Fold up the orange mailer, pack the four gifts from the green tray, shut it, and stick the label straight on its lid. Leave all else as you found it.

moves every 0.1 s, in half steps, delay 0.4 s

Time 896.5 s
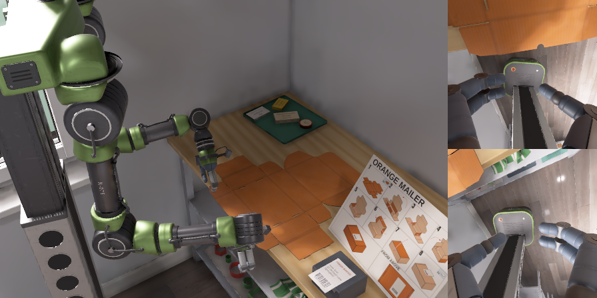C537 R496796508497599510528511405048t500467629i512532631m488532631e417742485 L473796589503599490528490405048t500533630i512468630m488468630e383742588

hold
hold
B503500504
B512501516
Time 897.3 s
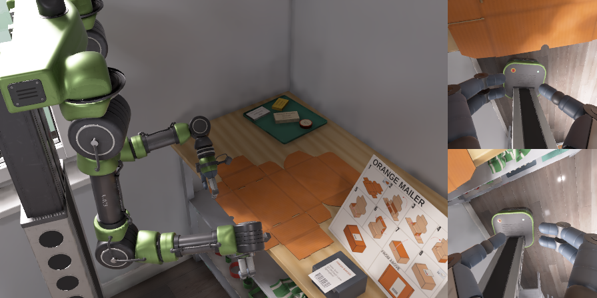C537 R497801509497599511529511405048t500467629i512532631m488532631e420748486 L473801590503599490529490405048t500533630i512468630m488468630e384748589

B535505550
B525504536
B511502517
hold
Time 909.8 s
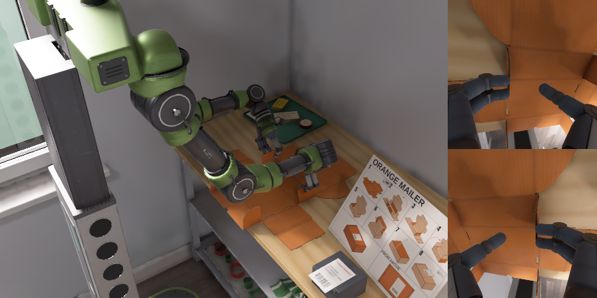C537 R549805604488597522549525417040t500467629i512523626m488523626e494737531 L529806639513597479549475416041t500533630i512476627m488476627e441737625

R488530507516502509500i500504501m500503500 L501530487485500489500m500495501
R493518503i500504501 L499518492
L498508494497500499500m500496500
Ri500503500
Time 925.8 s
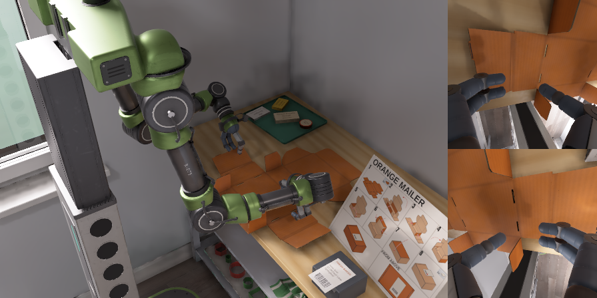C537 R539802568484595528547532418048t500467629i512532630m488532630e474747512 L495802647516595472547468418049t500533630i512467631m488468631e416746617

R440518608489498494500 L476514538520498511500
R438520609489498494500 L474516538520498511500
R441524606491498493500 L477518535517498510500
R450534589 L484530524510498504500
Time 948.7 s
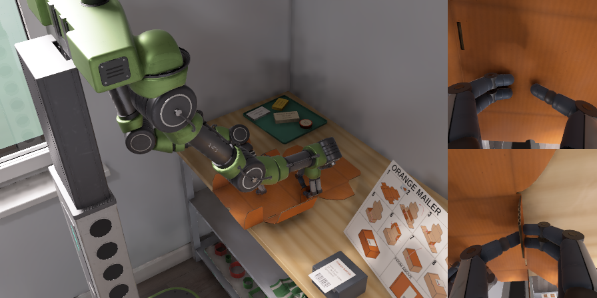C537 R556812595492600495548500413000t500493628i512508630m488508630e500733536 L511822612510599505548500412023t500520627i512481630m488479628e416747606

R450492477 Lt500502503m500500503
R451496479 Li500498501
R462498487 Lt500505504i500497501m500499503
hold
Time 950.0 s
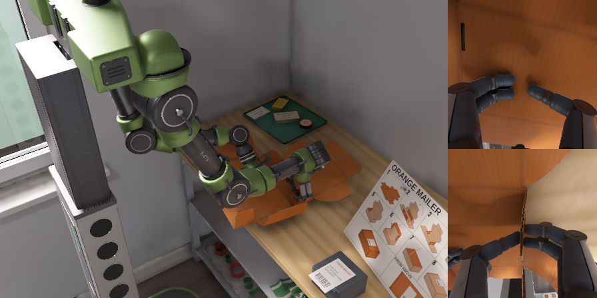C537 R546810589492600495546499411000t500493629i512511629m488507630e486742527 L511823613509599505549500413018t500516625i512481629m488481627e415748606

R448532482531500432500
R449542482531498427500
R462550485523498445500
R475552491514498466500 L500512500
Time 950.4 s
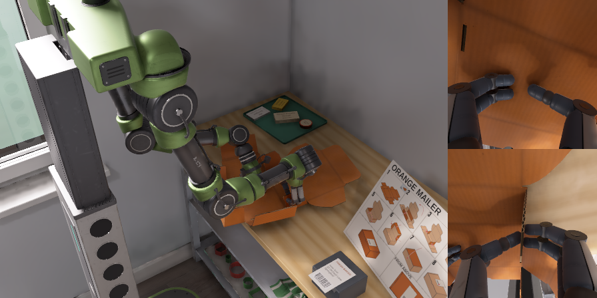C537 R539811585500600499538499407000t500493628i512511629m488507629e472747518 L511823613509599505549500413019t500516625i512480629m488481627e415747606

R488546496 L500506500
Rt500512494m500484493 L497494499
L486464502501506497500
L473432502503510492500
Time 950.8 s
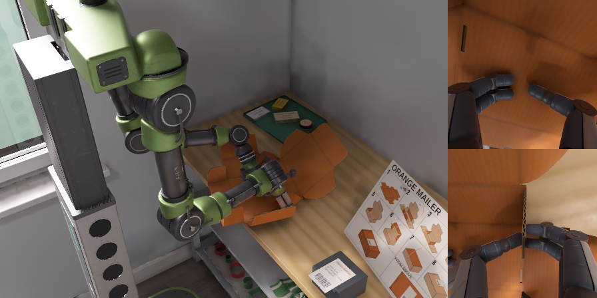C537 R534813583538591515537500407000t500496623i512512629m488510629e453748504 L511823613510599506549500413019t500517626i512480630m488481628e416747606

L462408507506514487500i500499501
L454404508509514484500
R501524502 L441414515513512473500
L430432524520510459500
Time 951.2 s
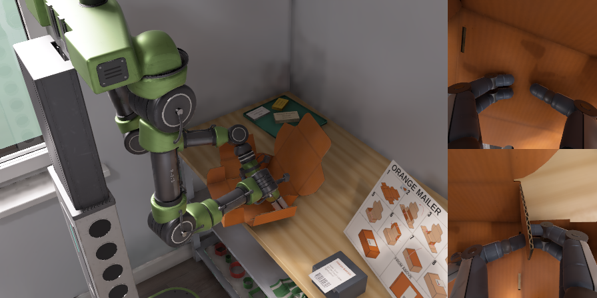C537 R533815582542589517537500407000t500499621i512511629m488511630e452748502 L510819612511599506547500412024t500521629i512480630m488480630e412748605

L411456536527508439500
L399478545532504425500
L402498546531502427500
L419518541529498437500
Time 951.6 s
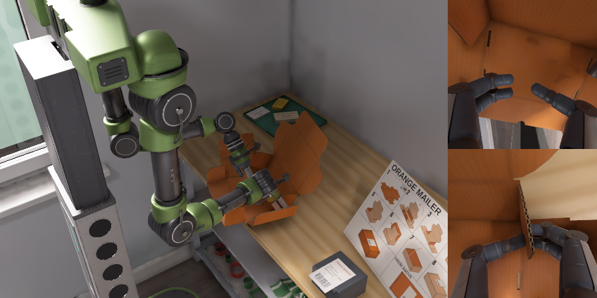C537 R533815583542589517538500407000t500499621i512511629m488511630e452748503 L501804614524597510540500408025t500521629i512479631m488479630e395749601

L449540529520498459500
L474554517511496478500
L492544507505498491500
Lm500497504
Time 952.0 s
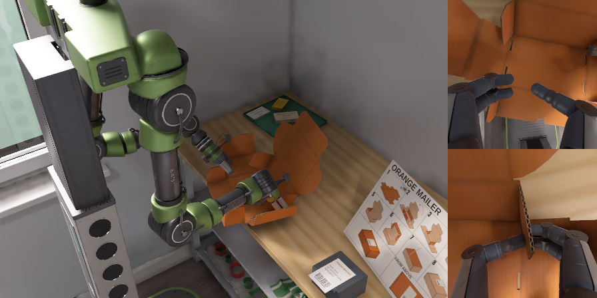C537 R533815583542589517538500407000t500499621i512511629m488511630e452748503 L486800621560577523537499407025t500522629i512479631m488479630e369742586

Lm500494507
L492536497
Lm500490509
Lm500488510
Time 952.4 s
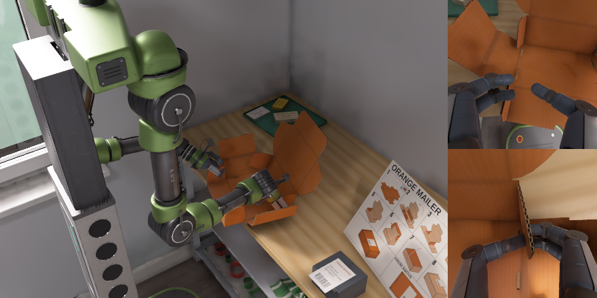C537 R533815582542589517538500407000t500498621i512511629m488511630e452748503 L483803624570565530538502408022t500522629i512479631m488485624e368740582

L494524496m500486511
L496504495m500484512
L494488502494504500500m500483513
L490480513493510499500m500487510
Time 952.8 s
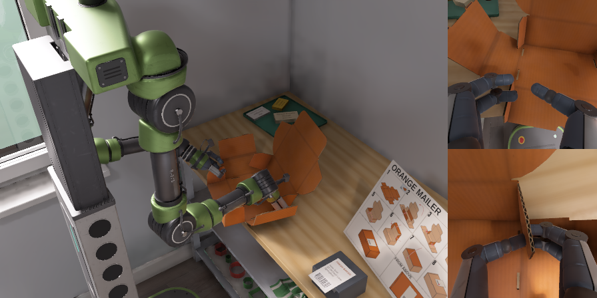C537 R533815582542589517538500407000t500498621i512511629m488511630e452748503 L483803624569565531538503408022t500522629i512479631m488487624e368740582

L492480523497514497500m500494504
L490500523497514499500m500506496
L492528518498510501500m500510493
L496546512
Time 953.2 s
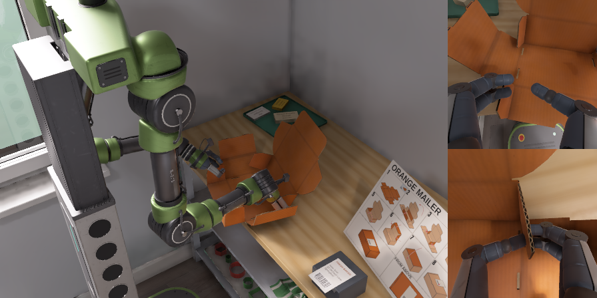C537 R532815583542589517538500407000t500499621i512511629m488511630e452749503 L481802624569567529537502407029t500522629i512479631m488472636e368740580

L501546508m500506496
L501530504
hold
L503506501
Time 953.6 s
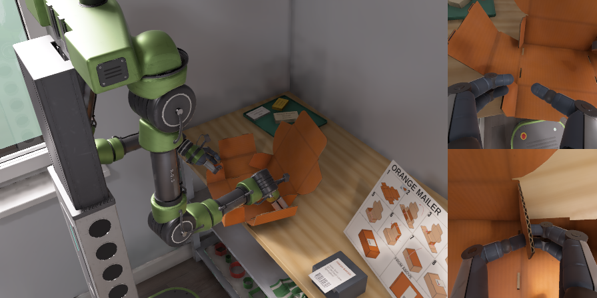C537 R533815583542589517538500407000t500498621i512511629m488511630e452748503 L479802627571566523530500405027t500522629i512479631m488476633e373741577

hold
Lm500499500
L503502503500502500500
hold
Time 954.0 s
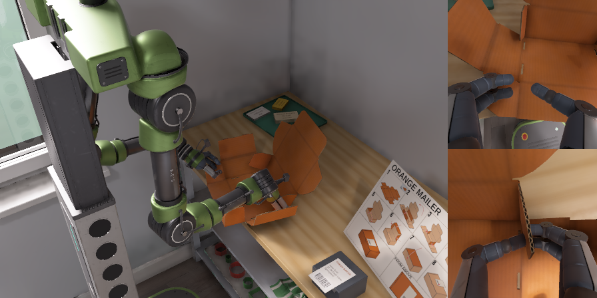C537 R533815583542589517538500407000t500498621i512511629m488511630e452748503 L479807628571567522530500405025t500522629i512479631m488480630e374741578

L503506503t500495500i500505499m500505500
L504514505499500503500m500505500
L504516505i500505500
L504512505t500495500i500505500m500505500
Lt500495500i500505500m500505500
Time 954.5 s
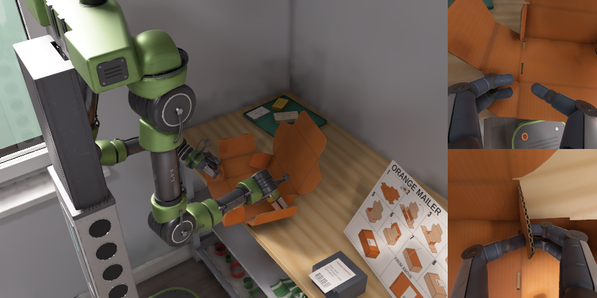C537 R533815583542589517538500407000t500498621i512511629m488511630e452748503 L479807628572566522529500404025t500521629i512479631m488479630e374742578

Li500505500
Lt500495500i500505500m500505500
Lt500495500i500505500m500505500
Li500505500m500505500
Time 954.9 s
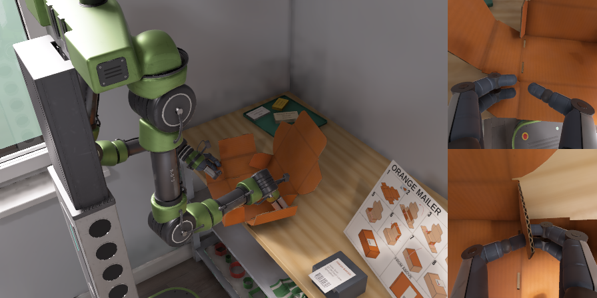C537 R533815583542589517538500407000t500498621i512511629m488511630e452748503 L479809628571567522529500404013t500515629i512485631m488485630e375742579

Lt500495500i500505500m500505500
L508504503497500508500i500504500m500505500
L515508505494500522500t500496497i500503498m500503498
L525506507489500537500t500490492i500508495m500508495
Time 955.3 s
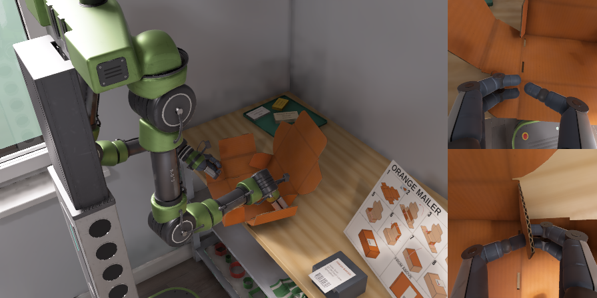C537 R533815583542589517538500407000t500498621i512511629m488511630e452748503 L479809628571567522529500404002t500510629i512491631m488491630e375742579

L530502510485500549500t500484487i500513492m500512492
L536498514482500557500i500512493
L538498513482500561500t500491494i500508496m500507496
L538500515480500564500t500497499i500504499m500503499
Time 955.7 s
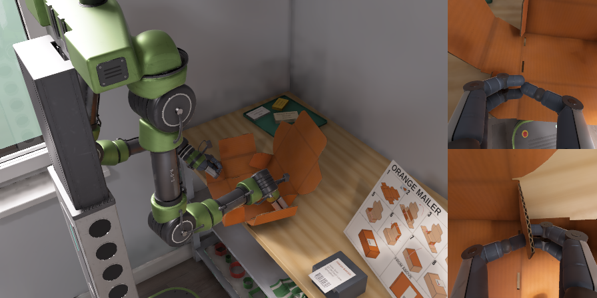C537 R533815583542589517538500407000t500498621i512511629m488511630e452748503 L480810628566572520529500404000t500505628i512495630m488495630e377743582

L540502514480498564500t500501501i500500501m500500501
L543506515482498557500t500504503i500498502m500498502
L547514516487500544500i500498501m500498502
L549522515492500529500t500502501m500498501
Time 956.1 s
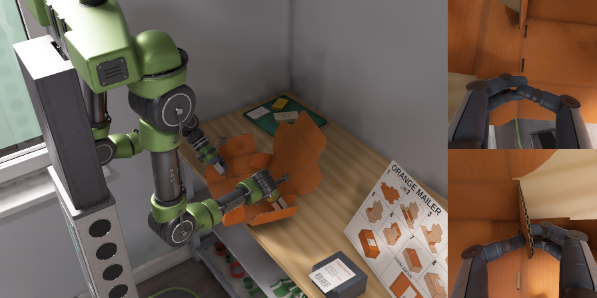C537 R533815583542589517538500407000t500498621i512511629m488511630e452748503 L485810630540591512529500404000t500501625i512498628m488498628e390748595

L547532516m500499500
L539538512
L530538510499500503500
L517530506
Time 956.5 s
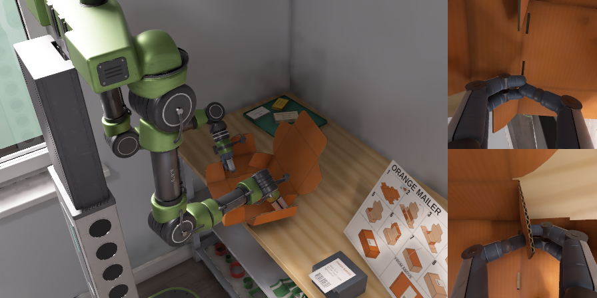C537 R533815583542589517538500407000t500498621i512511629m488511630e452748502 L491812632510599503529500404000t500504628i512496630m488496630e408748606

L510518504m500501500
Lt500500501
hold
hold
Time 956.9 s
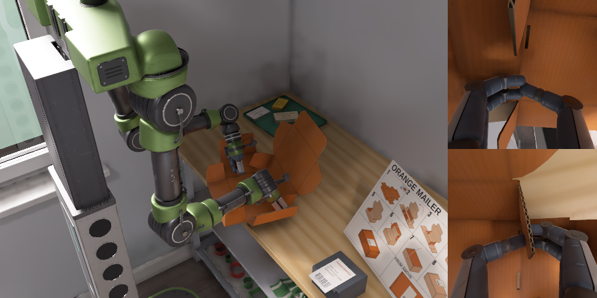C537 R533815583542589517538500407000t500498621i512511629m488511630e452748502 L497818634505600502529501404000t500505628i512496630m488495630e415747610

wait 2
L503502501
L505504502i500501500
Lt500499500i500501499
hold
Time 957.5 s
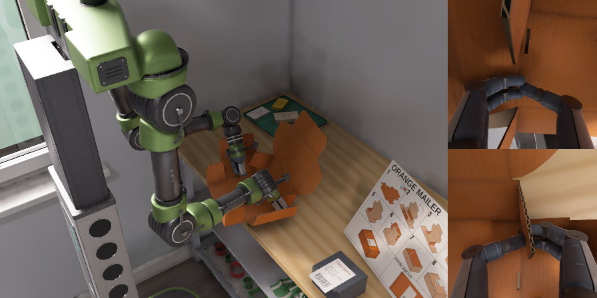C537 R533815583542589517538500407000t500498621i512511629m488511630e452748502 L498819634505600502529501404000t500504628i512496631m488495630e416747610

hold
L503502501
hold
hold
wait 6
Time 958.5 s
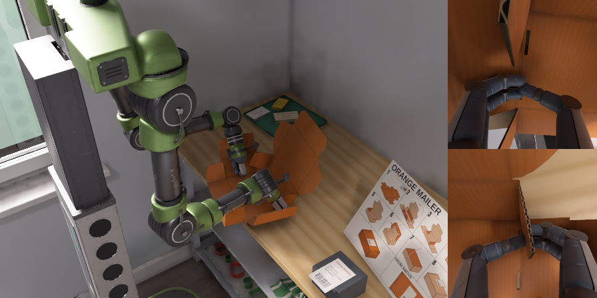C537 R533815583542589517538500407000t500498621i512511629m488511630e452748503 L498819634505600502529501404000t500504628i512496630m488495631e416747610

hold
hold
hold
hold
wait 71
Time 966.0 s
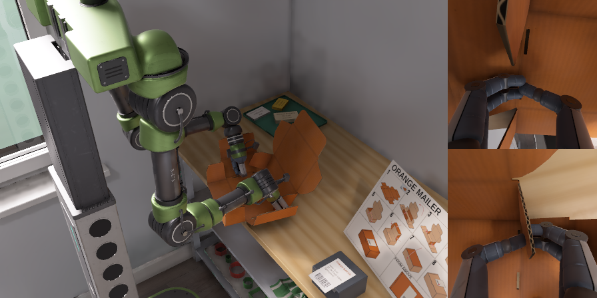C537 R533815583542589517538500407000t500498621i512511629m488511630e452748503 L498819634505600502529501404000t500504628i512496630m488495631e416747610

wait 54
L497472499501500493500t500502501i500499500m500499500
L493444499503500486500t500509501i500492500m500492500
L488422496505500481500t500516501i500486500m500486500
L485420495506500478500t500518501i500483500m500483500
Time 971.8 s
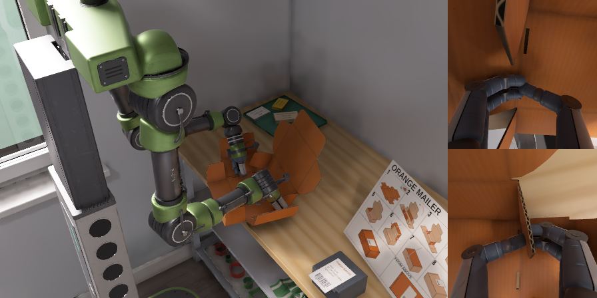C537 R533815583542589517538500407000t500498621i512511629m488511630e452748503 L498819634505600502529501404000t500504628i512496630m488495631e416747610

R500522500 L473430496509500473500
L458446497510500466500t500507500
L439466499513500456500
L424480498516500448500
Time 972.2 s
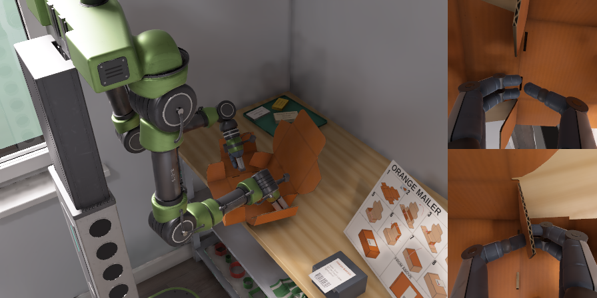C537 R533815583542589517538500407000t500498621i512511629m488511630e452748503 L497808633515599505529500404015t500517629i512485630m488484631e408748606

L416494499518500448500i500499500
L419504498517500450500
L444518499514498464500
L469534497509498479500
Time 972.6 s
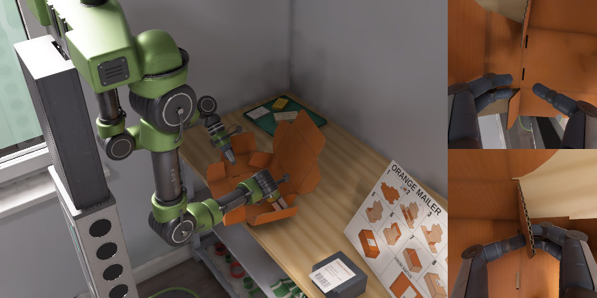C537 R533815583542589517538500407000t500498621i512511629m488511630e452748503 L488801633538592511529500404029t500524629i512478631m488477631e391748596

L490548497
L499552498501500497500
L502540499
hold
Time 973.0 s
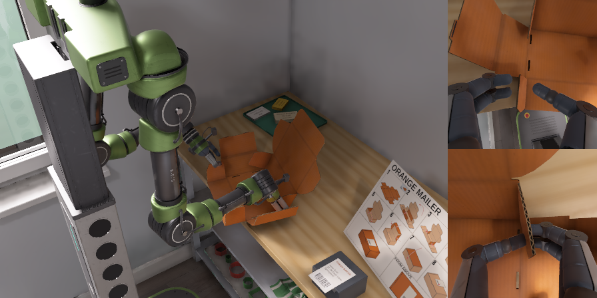C537 R533815583542589517538500407000t500498622i512511629m488511631e452748503 L478802633558579518529500404030t500524629i512477631m488477631e379744581

hold
hold
hold
L506516498t500495500i500505500m500505500
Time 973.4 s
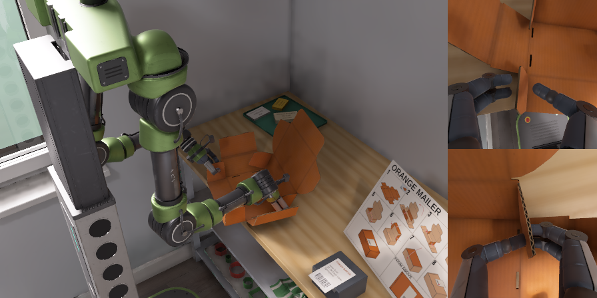C537 R533815583542589517538500407000t500498622i512511629m488511631e452748503 L477809632559579519529500404030t500524629i512477631m488477631e379744581

L507528495
L507528495t500495500i500505500m500505500
Lt500495500i500505500m500505500
Lt500495500i500505500m500505500
Lt500495500i500505500m500505500
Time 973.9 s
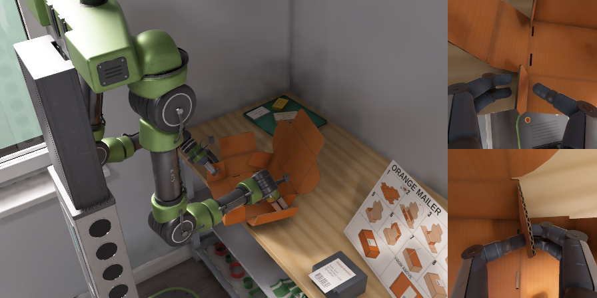C537 R533815583542589517538500407000t500498622i512511629m488511631e452748503 L477811632559579519530501404026t500522629i512479631m488479631e379744582

Lt500495500i500505500m500505500
Lt500495500i500505500m500505500
L504502494t500495500i500505500m500505500
L506502489t500495500i500505500m500505500
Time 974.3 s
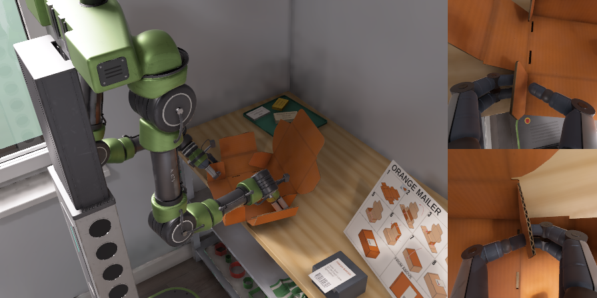C537 R533815583542589517538500407000t500498622i512511629m488511631e452748503 L478813632559579519529501404014t500516629i512485631m488485631e380744583

L506502489t500495500i500505500m500505500
Lt500501500i500500499m500505500
L504502499t500494495i500505497m500505497
Lt500487489i500510493m500510493
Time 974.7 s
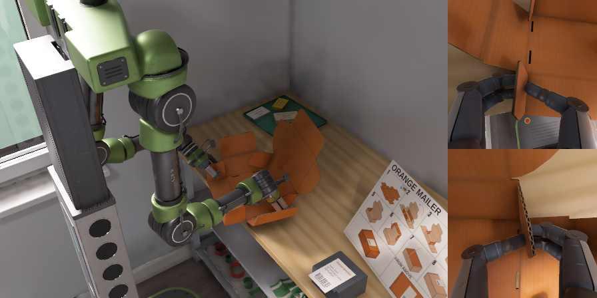C537 R533815583542589517538500407000t500498622i512511629m488511631e452748503 L478813631559579519529500404003t500510629i512490631m488490631e379744583

Lt500481484i500514491m500513490
Lt500483486
Lt500483488
Lt500484488
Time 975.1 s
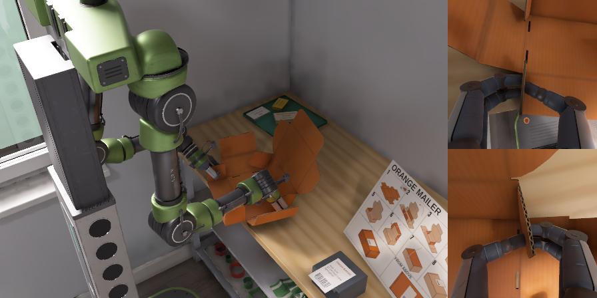C537 R533815583542589517538500407000t500498622i512511629m488511631e452748503 L478813630559579519530501404000t500509629i512492630m488493631e378744583

L506500500498502505500
L515500500495502515500
L524498501491500527500
L527496502489500537500
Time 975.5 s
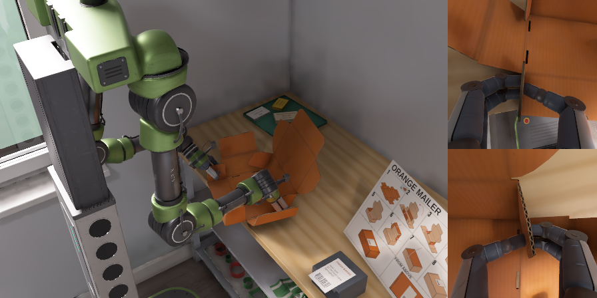C537 R533815583542589517538500407000t500498622i512511629m488511631e452748503 L478813630559579519530501405000t500507627i512493629m488494630e378744583

L529494503485500543500
L529494503484500545500
L529496501484500547500t500485489m500515491
L529496501484500547500
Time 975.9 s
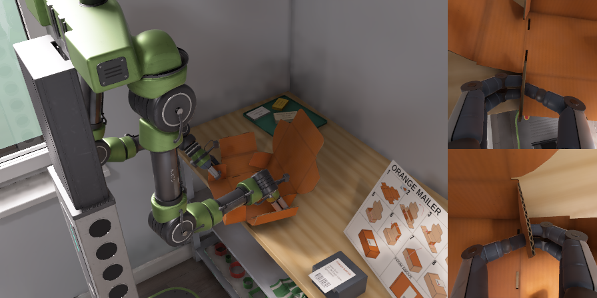C537 R533815583542589517538500407000t500498622i512511629m488511631e452748503 L480813630551584516529501404000t500507627i512493629m488492630e382746588

Rt500510495m500482489 L527498504484500547500
L527498504484500547500
L527500504484498547500i500513493m500516489
L529502503484498547500
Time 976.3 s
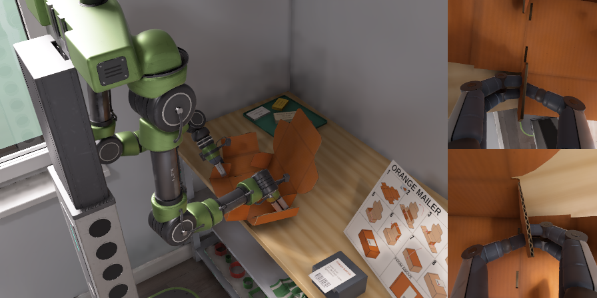C537 R533816583542589517538500407000t500498622i512511629m488511631e452748503 L483813631528596509529501404000t500507627i512492629m488492630e393748597

L525504503486498540500
hold
hold
hold
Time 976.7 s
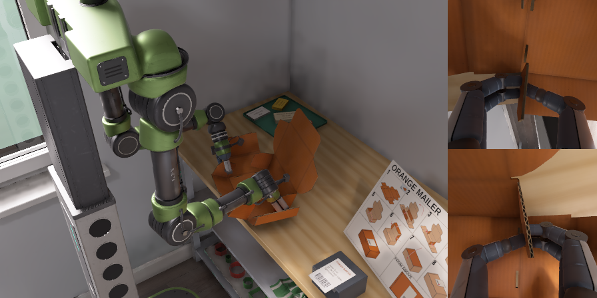C537 R533816583542589517538500407000t500498622i512511629m488511631e452748503 L486813632501600502529501404000t500507628i512492629m488491630e408748606

hold
L518510501496502506500
L531516507494504511500
L540522510495502515500
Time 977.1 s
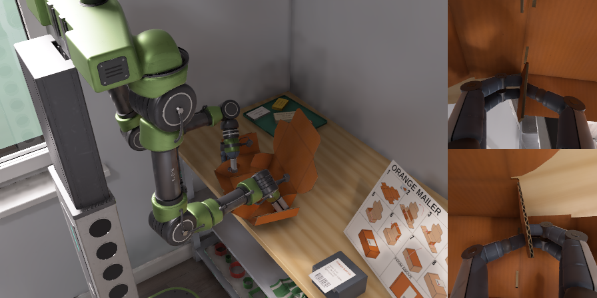C537 R533816583542589517538500407000t500498622i512511629m488511631e452748503 L488812632487599497529501404000t500507628i512492629m488492630e415747610

L542528509495500515500
L540534508496500512500
L535536506497500510500
L525530503498500505500t500486491i500515490m500516492
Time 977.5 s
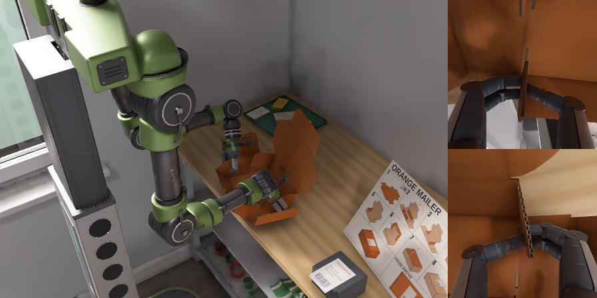C537 R533816583542589517538500407000t500498622i512511629m488511631e452748503 L490813633483598496527501404000t500507627i512492629m488492628e421746613

hold
hold
Lt500485489i500514490m500515493
L506510500499498498500
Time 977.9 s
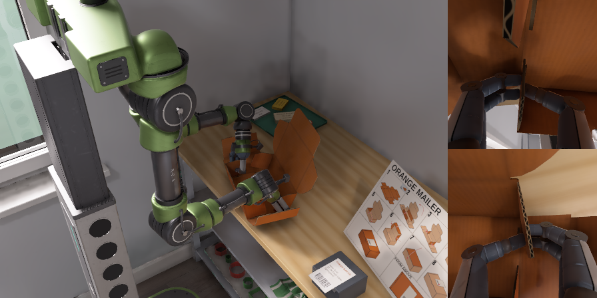C537 R533816583542589517538500407000t500498622i512511629m488511631e452748503 L495817634475597494527501404000t500506626i512492631m488491628e431743617

hold
R497518503499504503500
R495518509501512502500
R490518513502518499500
